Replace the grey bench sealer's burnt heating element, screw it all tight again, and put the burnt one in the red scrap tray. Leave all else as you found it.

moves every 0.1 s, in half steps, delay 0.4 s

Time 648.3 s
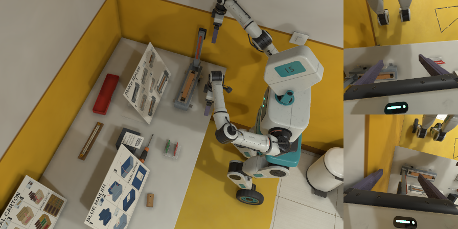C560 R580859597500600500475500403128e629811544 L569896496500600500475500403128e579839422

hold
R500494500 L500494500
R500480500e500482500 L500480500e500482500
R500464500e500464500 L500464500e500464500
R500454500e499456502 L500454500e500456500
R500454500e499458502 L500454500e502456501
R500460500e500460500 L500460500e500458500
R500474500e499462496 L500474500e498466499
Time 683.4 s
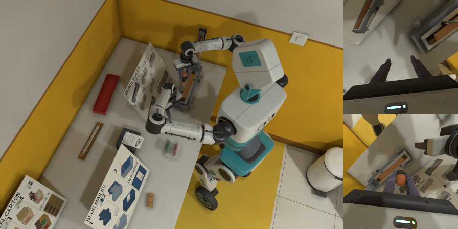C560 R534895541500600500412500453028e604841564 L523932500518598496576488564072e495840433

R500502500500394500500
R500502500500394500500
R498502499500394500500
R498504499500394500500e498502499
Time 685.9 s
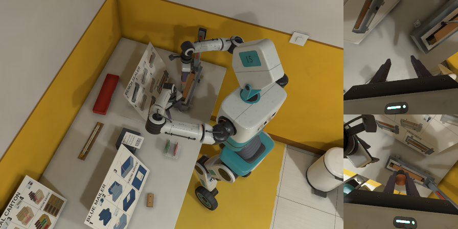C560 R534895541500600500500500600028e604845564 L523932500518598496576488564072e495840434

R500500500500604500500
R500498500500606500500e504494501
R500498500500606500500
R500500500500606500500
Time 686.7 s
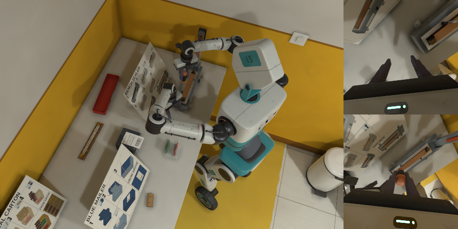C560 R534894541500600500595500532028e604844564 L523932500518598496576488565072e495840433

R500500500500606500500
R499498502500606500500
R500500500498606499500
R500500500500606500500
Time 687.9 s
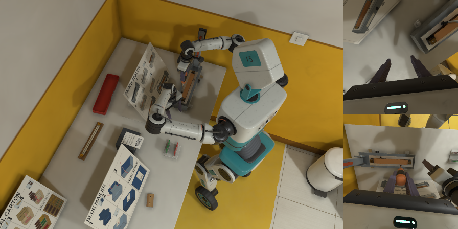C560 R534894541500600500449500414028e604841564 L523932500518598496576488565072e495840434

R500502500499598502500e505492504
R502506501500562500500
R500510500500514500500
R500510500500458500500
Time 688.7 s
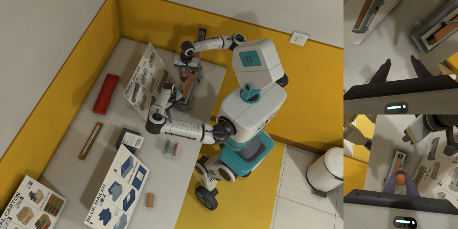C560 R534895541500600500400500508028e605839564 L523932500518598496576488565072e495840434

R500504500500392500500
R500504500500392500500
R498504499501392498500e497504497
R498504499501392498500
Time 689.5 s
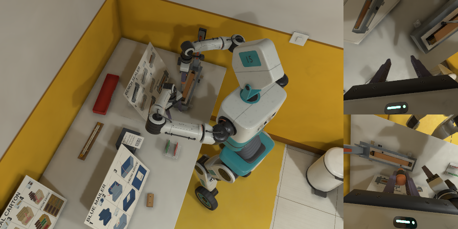C560 R534895541500600500492500400028e604842564 L523932500518598496576488564072e495840433

R500504500500392500500
R500504500500390500500
R500504500500390500500e503504503
R500504500500392500500
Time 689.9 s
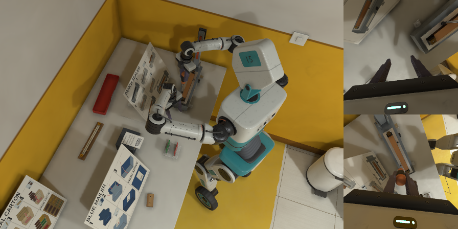C560 R534895541500600500559500419028e604843564 L523932500518598496576488565072e495840433

R499504502500392500500
R499504502500392500500
R500504500500392500500e500498500
R500504500500392500500
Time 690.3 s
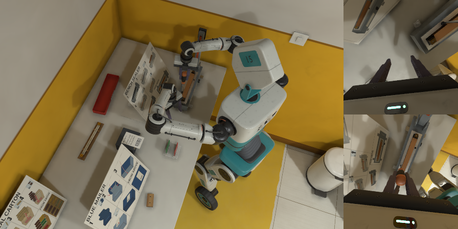C560 R534895541500600500600500497028e604844564 L523932500518598496576488565072e495840433

R500504500500392500500
R500504500500392500500
R500504500500400500500
R500504500500438500500
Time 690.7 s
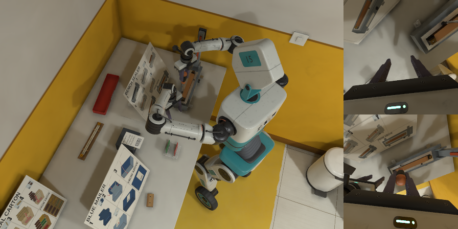C560 R534895541500600500571500570028e603844564 L523932500518598496576489564072e495840434

R500504500500478500500
hold
hold
R499496502
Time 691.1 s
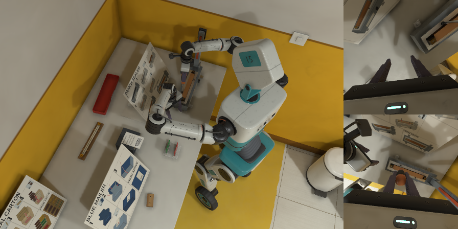C560 R534895541500600500505500600028e603845564 L523932500518598496576488564072e495840433

R499490502500506500500
R500490500500544500500e501486498
R501496498500584500500e504492501
R500500500500602500500
R500500500500606500500
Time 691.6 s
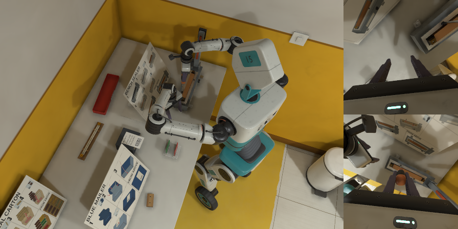C560 R534894541500600500502500600028e603845564 L523932500518598496576488565072e495840433

R500500500500606500500e504496501
R500500500500606500500
R500498500500606500500
R500498500500606500500e501490498
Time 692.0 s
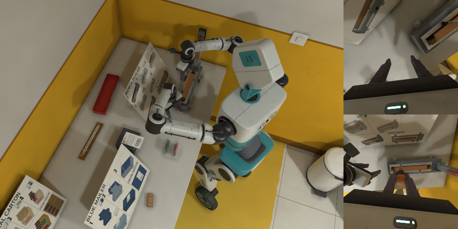C560 R534893541500600500552500586028e603844564 L523932500518598496576488565072e495840434

R500500500500606500500
R499500502500606500500
R500500500500606500500
R500500500500606500500e500494500
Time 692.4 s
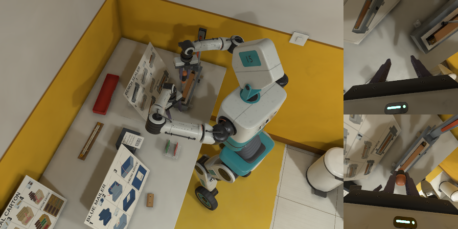C560 R534893541500600500599500512028e603844564 L523932500518598496576488564072e495840434

R501500498500606500500
R500498500500606500500
R500500500500606500500e504496501
R500500500500606500500
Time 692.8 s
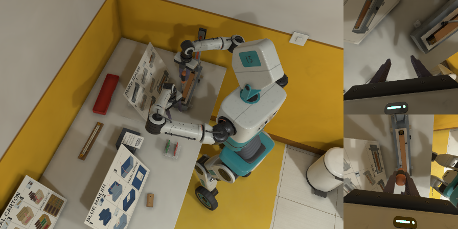C560 R534894541500600500577500437028e604843564 L523932500518598496576488564072e495840433

R500500500500606500500
R500500500500606500500e503492499
R500498500500606500500
R500498500499608502500
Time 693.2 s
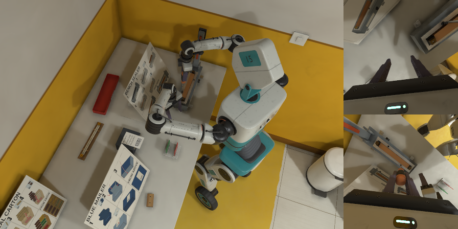C560 R534894541500600500508500400028e604841564 L523932500518598496576488565072e495840434

R500500500499606502500e502490501
R500500500498606499500
R500498500498606499500
R500500500500598500500
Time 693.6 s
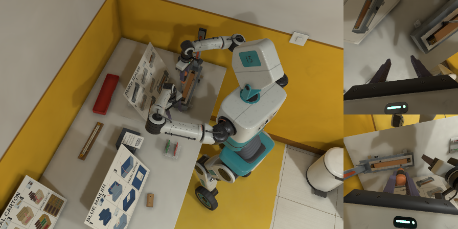C560 R534893541500600501433500426028e604840564 L523932500518598496576488564072e495840434

R500506500500562500500
R500512500500514500500
R500510500500458500500
R500504500500416500500e503504503
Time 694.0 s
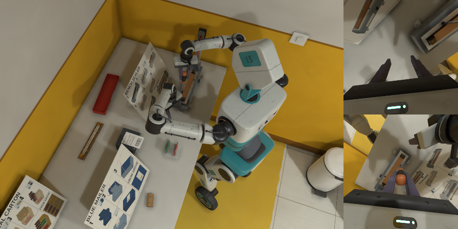C560 R534893541500600500400500496028e604839564 L523932500518598496576488565072e495840433

R500504500500396500500
R500504500500392500500
R500504500500392500500e500504500
R500504500500392500500
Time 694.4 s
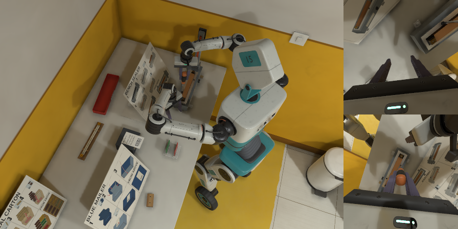C560 R534895541500600500400500492028e604840564 L523932500518598496576488565072e495840433

R500504500500394500500
R500504500500394500500
R500504500500392500500e496500499
R500504500500392500500
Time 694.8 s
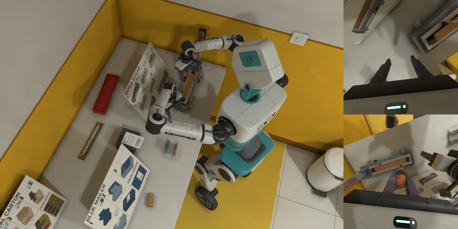C560 R534895541500600500437500422028e605841564 L523933500518598496576489564072e495840434

R500504500500394500500
R500504500500394500500
R498504499500392500500
R498504499500392500500e500504500
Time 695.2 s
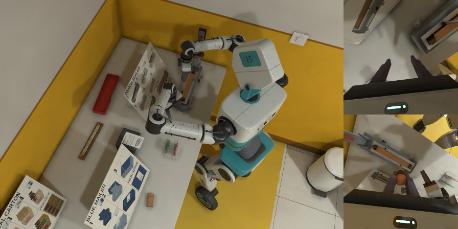C560 R534895541500600500513500401028e604842564 L523932500518598496576488564072e495840433

R500504500500392500500
R500504500500394500500
R500504500500394500500e500502500
R500504500500392500500
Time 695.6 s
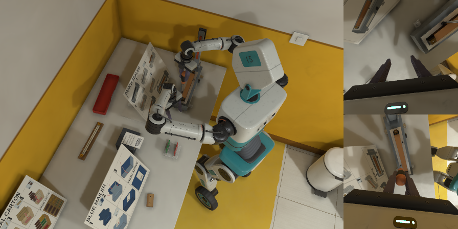C560 R534895541500600500581500441028e604843564 L523932500518598496576488565072e495840433

R500504500500392500500
R500504500500392500500
R500502500500394500500e503504503
R500502500500394500500
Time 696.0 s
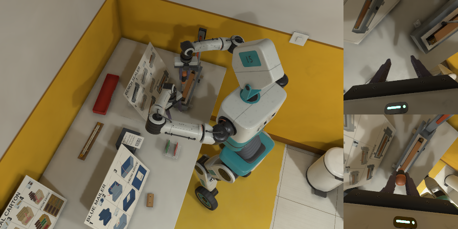C560 R534895541500600500599500517028e604843564 L523933500518598496576489564072e495840434

R500504500500392500500
R500504500500400500500e500498500
R499504502498438499500
hold
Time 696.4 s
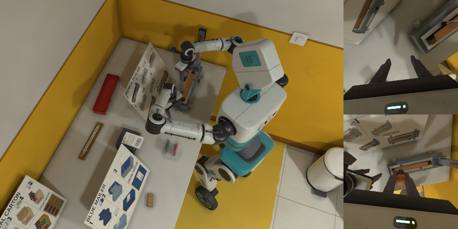C560 R534895541500600500564500577028e603844564 L523932500518598496576488564072e495840433

R500504500500498500500
hold
hold
R500496500
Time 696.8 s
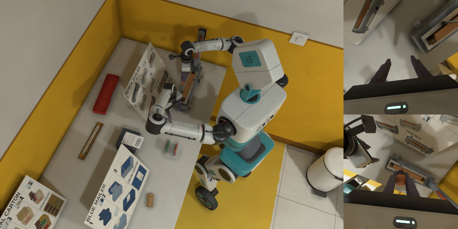C560 R534895541500600500500500600028e604844564 L523932500518598496576488564072e495840433

R500490500500508500500
R500490500500546500500
R500496500500586500500
R500498500500604500500
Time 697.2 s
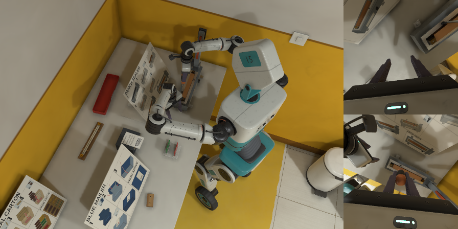C560 R534895541500600500500500600028e604844564 L523932500518598496576488564072e495840433

R500500500500606500500e502494501
R500500500500606500500
R500498500500606500500
R500500500500606500500
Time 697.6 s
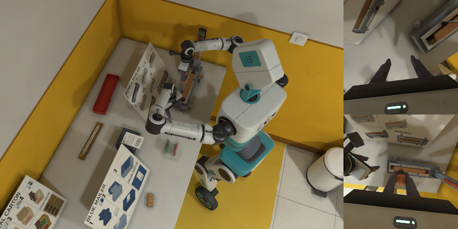C560 R534893541500600500543500590028e603844564 L523932500518598496576488565072e495840433

R500500500500606500500e502492501
R500500500500606500500
R500498500500606500500
R500500500500606500500
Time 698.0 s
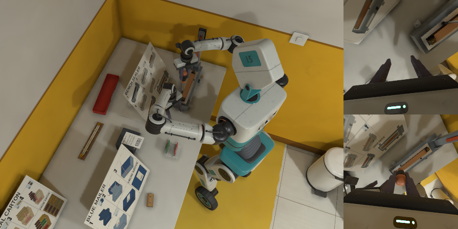C560 R534893541500600500595500532028e604843564 L523932500518598496576488565072e495840433

R500500500500606500500e499490497
R500500500500606500500
R500498500500606500500
R500498500500606500500
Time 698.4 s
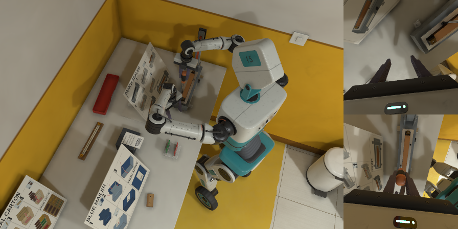C560 R534893541500600500588500453028e604842564 L523932500518598496576488565072e495840434

R500500500500606500500e504496501
R500500500500606500500
R500500500500606500500e503490499
R500500500498606499500
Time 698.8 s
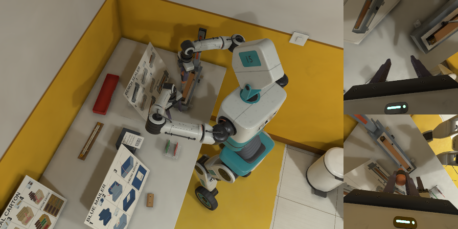C560 R534893541500600500527500404028e604841564 L523932500518598496576488564072e495840433

R500498500500606500500
R502498501500606500500
R500500500499606502500e502488501
R500500500499608502500
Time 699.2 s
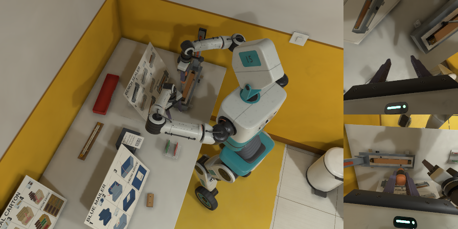C560 R534893541500600501450501414028e604840564 L523933500518598496576488565072e495840434

R500500500500600500500
R501506498500560500500
R500512500500514500500
R502510501500458500500
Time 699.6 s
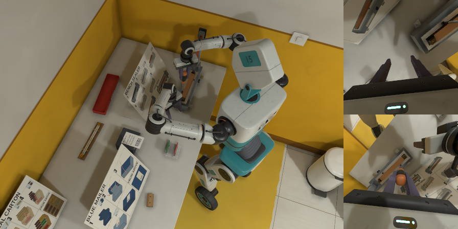C560 R534893541500600500403500477028e605838564 L523932500518598496576488564072e495840433

R500504500500414500500
R500504500500396500500e499506502
R500504500500394500500
R500504500500394500500
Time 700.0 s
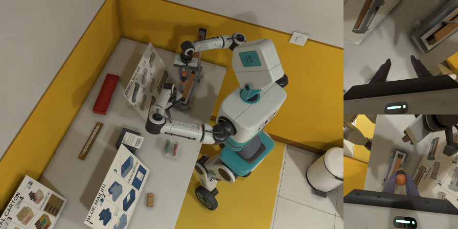C560 R534894541500600500401500513028e605838564 L523932500518598496576488565072e495840433

R498504499500392500500
R497504501501392498500e499504497
R500502500500392500500
R500504500500392500500
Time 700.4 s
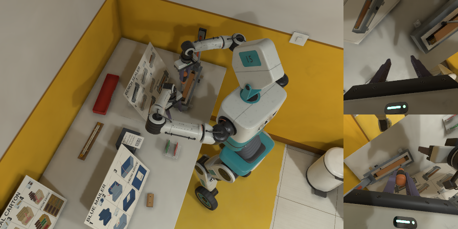C560 R534895541499600500422500437028e605840564 L523932500518598496576488565072e495840434

R500504500500392500500
R500504500500392500500e496500499
R500504500500392500500
R500504500500394500500
